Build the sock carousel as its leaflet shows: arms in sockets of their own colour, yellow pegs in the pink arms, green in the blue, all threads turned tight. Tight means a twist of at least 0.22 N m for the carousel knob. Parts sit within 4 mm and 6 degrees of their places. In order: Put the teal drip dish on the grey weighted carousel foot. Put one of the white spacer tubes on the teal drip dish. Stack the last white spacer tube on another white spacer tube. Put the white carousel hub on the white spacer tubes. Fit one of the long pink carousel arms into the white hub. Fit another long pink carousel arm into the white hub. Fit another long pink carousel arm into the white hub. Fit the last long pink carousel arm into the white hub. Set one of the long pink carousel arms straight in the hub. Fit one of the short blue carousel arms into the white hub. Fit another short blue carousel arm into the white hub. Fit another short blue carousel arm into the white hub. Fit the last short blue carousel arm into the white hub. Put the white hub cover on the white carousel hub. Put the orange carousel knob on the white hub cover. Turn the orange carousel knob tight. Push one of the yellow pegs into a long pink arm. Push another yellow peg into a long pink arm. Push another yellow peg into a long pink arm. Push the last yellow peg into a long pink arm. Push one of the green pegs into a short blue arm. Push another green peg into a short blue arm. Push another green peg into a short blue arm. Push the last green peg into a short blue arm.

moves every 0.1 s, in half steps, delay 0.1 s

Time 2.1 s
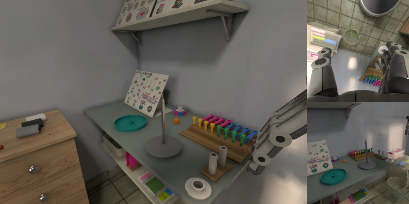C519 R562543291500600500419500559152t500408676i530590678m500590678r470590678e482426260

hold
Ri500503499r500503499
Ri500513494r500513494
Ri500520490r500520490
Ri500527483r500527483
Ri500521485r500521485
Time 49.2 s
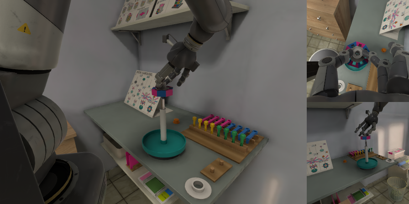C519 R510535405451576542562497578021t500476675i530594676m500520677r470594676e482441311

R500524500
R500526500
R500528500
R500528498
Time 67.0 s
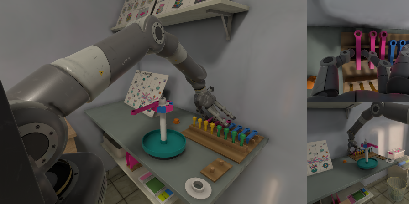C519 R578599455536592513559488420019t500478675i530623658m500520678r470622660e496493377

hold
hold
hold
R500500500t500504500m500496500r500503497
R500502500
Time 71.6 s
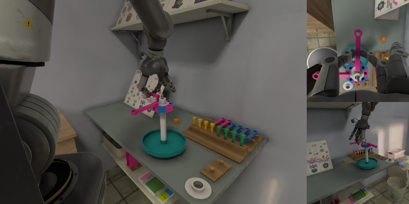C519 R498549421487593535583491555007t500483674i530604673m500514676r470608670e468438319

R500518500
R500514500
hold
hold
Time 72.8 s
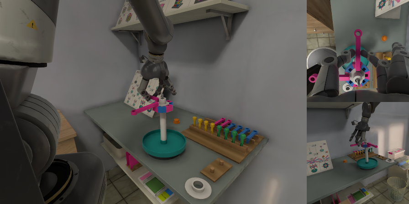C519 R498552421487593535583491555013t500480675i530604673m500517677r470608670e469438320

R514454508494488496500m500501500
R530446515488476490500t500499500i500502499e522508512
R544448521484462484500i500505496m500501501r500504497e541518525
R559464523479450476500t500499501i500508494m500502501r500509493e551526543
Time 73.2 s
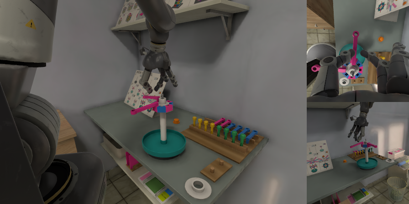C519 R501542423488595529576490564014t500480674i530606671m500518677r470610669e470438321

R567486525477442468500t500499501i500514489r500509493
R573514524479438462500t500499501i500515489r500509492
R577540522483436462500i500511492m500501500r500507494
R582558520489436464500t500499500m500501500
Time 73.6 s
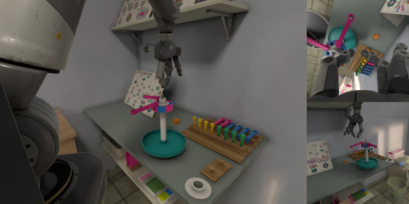C519 R516539427501599511540489591017t500478676i530614666m500519678r470619662e481444331

R588570520495440468500i500505495
R593576522501446474500i500505495r500501499
R593576526504452480500e558540517
R595574528504456486500
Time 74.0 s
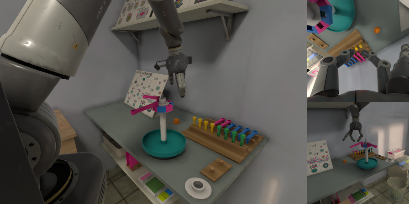C519 R536553432518598511494490599019t500478676i530622659m500520678r470624657e490451338

R597572528504460490500
R601570530504464494500
R603570530504466496500
R601572530504468498500
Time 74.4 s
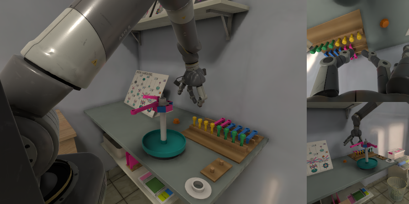C519 R557569438521596518463490593019t500477676i530624657m500520678r470625657e505465342

R597572528504468498500
R587568524504470496500
R572560518504476496500
R548544513504482496500
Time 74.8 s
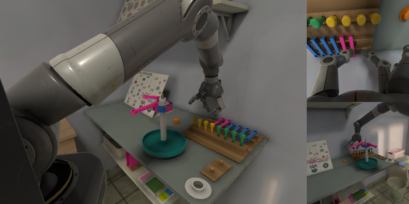C519 R578584444516596524442490581019t500477676i530624657m500520678r470625657e520485347

R530528509504488496500
R514512504
hold
R500500500
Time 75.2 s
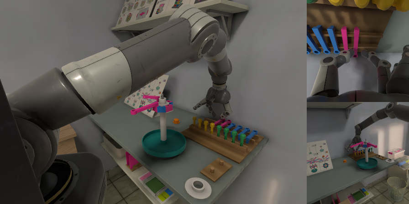C519 R586591446515595527434490575019t500477676i530624657m500520678r470625657e524495349

hold
R500502500
R500510502
R498520502e508514498
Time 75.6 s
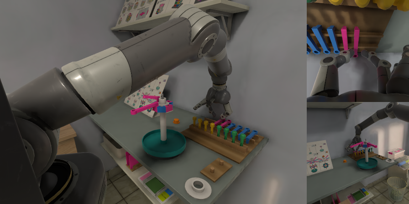C519 R586591446516595527435490575019t500477676i530624657m500520678r470625657e524494349

R500526502
R500524500
R498514502500498500500
R496504504
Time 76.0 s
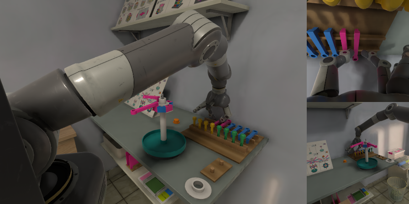C519 R586596447516595527435489575019t500477676i530624657m500520678r470625657e525498349

R492500510
R488500514
R490502510
R496504504
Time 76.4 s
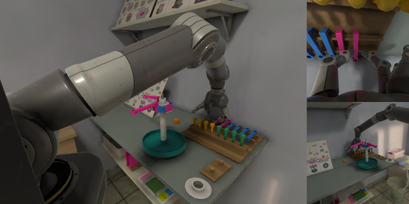C519 R584596449515595527434489574019t500477676i530624657m500520678r470625657e525498350

R500510498
R502514496
R502514498
R500510500
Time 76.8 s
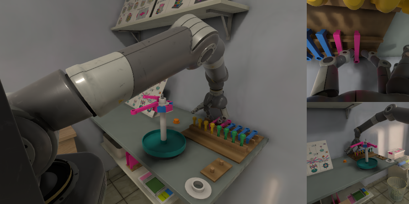C519 R584598449515595527434490574019t500477676i530624657m500520678r470625657e525499351

hold
hold
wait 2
R500500500t500504500m500496500
R500502500
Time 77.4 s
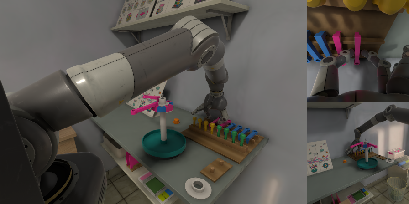C519 R584600449515595527434490574019t500477676i530624657m500520678r470625657e525500351

Rt500504500m500496500
R500498500t500504500m500496500
Rt500499500m500495500
R500496500t500508497i500497503m500486495r500497502
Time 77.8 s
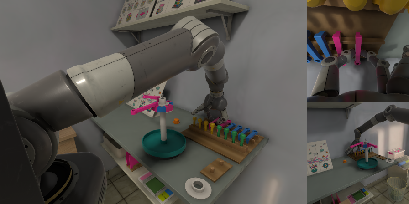C519 R584600449515595527434490574012t500481676i530624657m500516678r470625657e525500351

R500492500t500518492i500495505m500472486r500493506
R500484500t500527486i500493506m500463477r500493506
R500474498t500526487i500492506m500465478r500492506
R498462498t500526487i500492506m500463478r500492506
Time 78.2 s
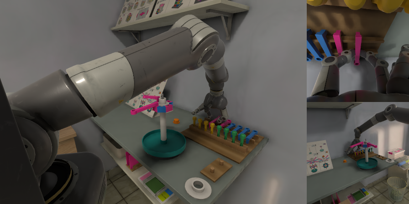C519 R584598449516595527434490574007t500482675i530620661m500513677r470619662e525499351

R492446494500502500500i500492506r500492505
R482434488i500492505r500492505
R465424477502502500500i500492505r500492505
R451420467502502498500i500492505r500492505
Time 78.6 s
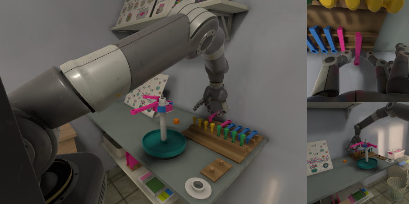C519 R582587448516595527434490575007t500483675i530610668m500513677r470609668e522491348

R435420459500504498500i500492505r500492505
R421426456500504500500i500493504r500491504e455410447
R415430454500504500500e449414445
R415432450498506500500e441418449
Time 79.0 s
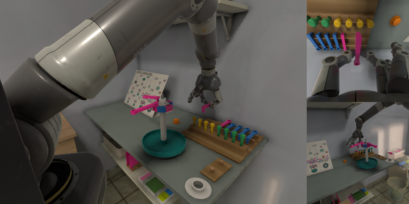C519 R568570439519594529436489576007t500483675i530600674m500513677r470599674e514470337

R411432452498506502500e433424453
R409434454498504504500e429432454
R409438454496502504500i500499500r500499501
R411444454496502504500
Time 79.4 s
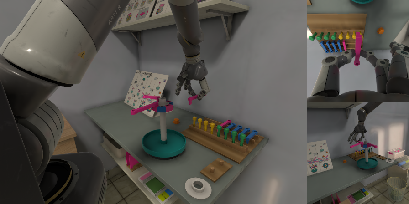C519 R549554429520594528439489579007t500483675i530599675m500513677r470595675e498452325

R417456456496504504500i500498500
R427470462i500497501
R445486473498500504500
R466496483498500504500
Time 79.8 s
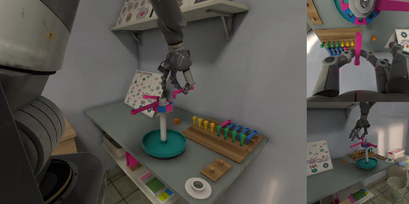C519 R530545419520595526441490580007t500483675i530596676m500513677r470595676e481441317

R486500492
hold
hold
hold
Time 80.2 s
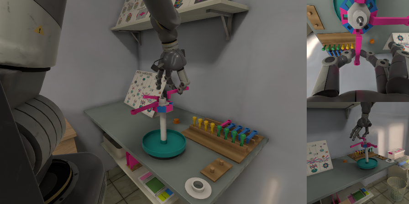C519 R526544417518595525441490580007t500483675i530595676m500513677r470594676e477440316

R498502500
R498506500498502500500
R500512502
R500516502498502500500
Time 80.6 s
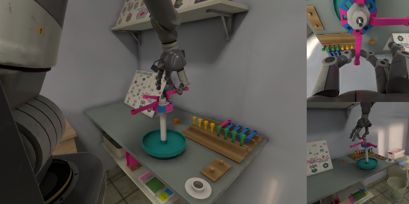C519 R526545417518595525442490581007t500483675i530595676m500513677r470594676e477440316

R500518500
R498516500
R500518498
R500520498
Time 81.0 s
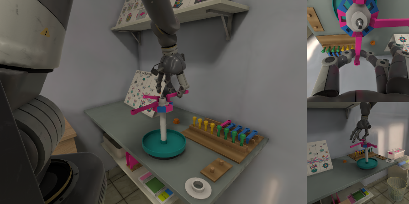C519 R526549417518595524443491581007t500483675i530595676m500513677r470594676e479441318

R500518500
R500512500
R500506500
hold
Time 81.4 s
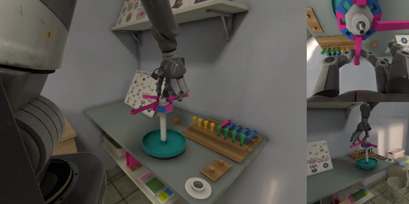C519 R526552417518595524443491581007t500483675i530595676m500513677r470594676e481441319

hold
Rt500520491m500471485
R500498500t500507498m500490496
R500496500t500499500m500501500
R500494500t500498500m500502500
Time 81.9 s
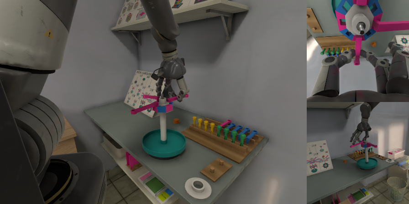C519 R526553417518595524443491581008t500482675i530595676m500514677r470594676e481441319

R500490500t500497500m500502500
R500484500
R506472504500502500500e498498492
R516460512502502498500i500505497m500502500r500506497e500500494
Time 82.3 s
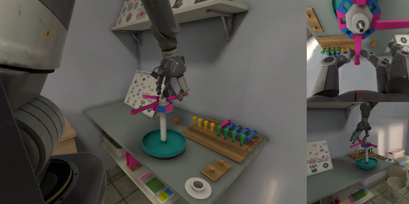C519 R526550417518595524443491581014t500479675i530595676m500517678r470594676e480441318

R538462521504504494500i500516491m500503500r500516491e510504504
R559470531504506492500t500499500i500517491m500503500r500520489
R579494538506506492500i500520487r500519487
R593518540506506492500i500515489r500514490
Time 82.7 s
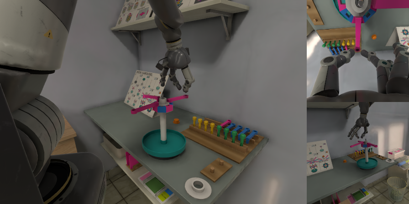C519 R534542421523594525445491583017t500479675i530608669m500519678r470609669e482442319

R597540538506502492500t500499500i500511492m500501500r500509492
R595558534i500506495
R591572526502496498500r500502498
R587578524502492500500i500501499r500505496
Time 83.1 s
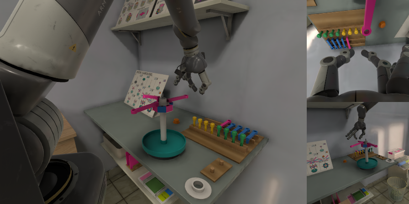C519 R555550429527592527446491584019t500478675i530623658m500520678r470620661e497451327

R585584522500490502500r500505496e581578524
R582586520498488504500
R580590520498488506500r500501499
R574590520496488506500
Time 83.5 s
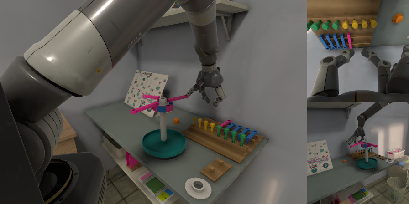C519 R574568434522593528441490580019t500478675i530624657m500520678r470624658e514469334

R564584519496490504500
R554572519498492502500r500502498
R538550513
R522530508502498500500
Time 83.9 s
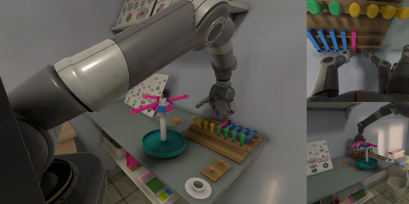C519 R588586439516595526435490575019t500478675i530624657m500520678r470623659e525490342

R510512504
hold
hold
R498500500
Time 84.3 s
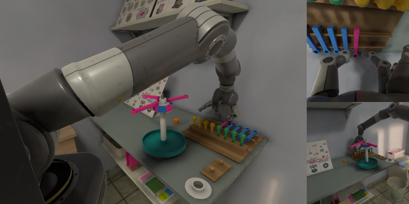C519 R591591440515595527434489575019t500478675i530624657m500520678r470623659e527495344

R500502500
R500510500
R500520500
R500526500
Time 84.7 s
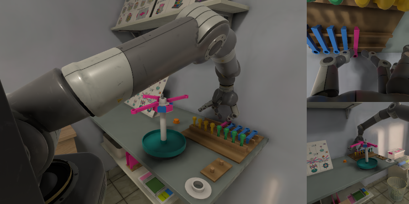C519 R591591440516595527434489575019t500478675i530624657m500520678r470623659e527495344

R500524500
R498514502
R494504506
R490500510
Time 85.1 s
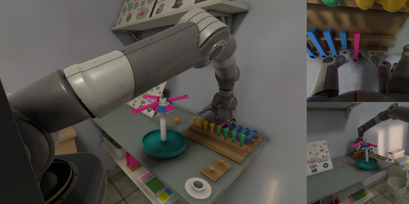C519 R591596440516595527434489575019t500478675i530624657m500520678r470623659e528498344

R488500512
R490502510
R496504504
R500510500
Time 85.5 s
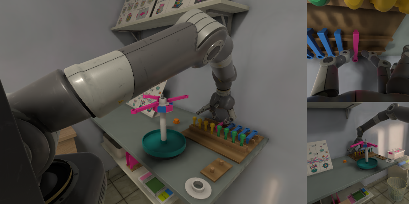C519 R589596442516595527434489575019t500478675i530624657m500520678r470623659e527498346

R502514496
R502514498
R502510498
R500506500
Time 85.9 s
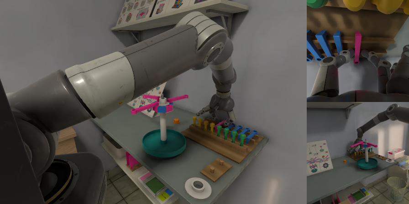C519 R589599442516595527434489575019t500478675i530624657m500520678r470623659e527499346

hold
hold
hold
Rt500504500m500496500r500502498
R500500500
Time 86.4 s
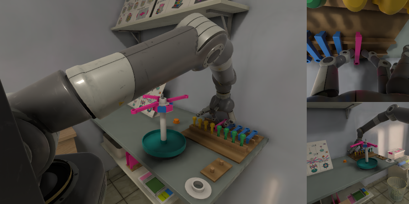C519 R590600442516595527434489575019t500478675i530624657m500520678r470623659e527499346

Rm500496500
R500498500t500504500m500495500
Rt500504500
R500496500t500504499i500499501m500493498
